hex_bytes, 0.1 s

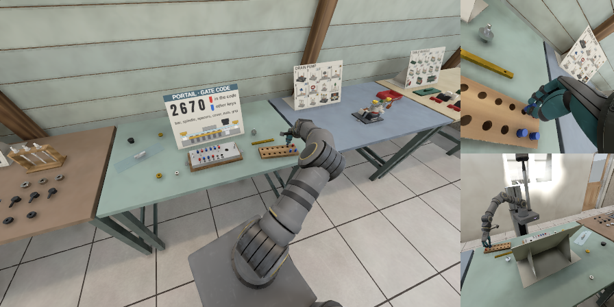R 324 623 663, 0 100 1, 21 -1 98, 5, tips 13 30 105, 20 46 106, 5 48 105. Base. Camera 688, 0 74 68, 100 0 0

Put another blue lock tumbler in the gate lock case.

9197827B57FD8017ACFFF800800800800800800800800800800800800
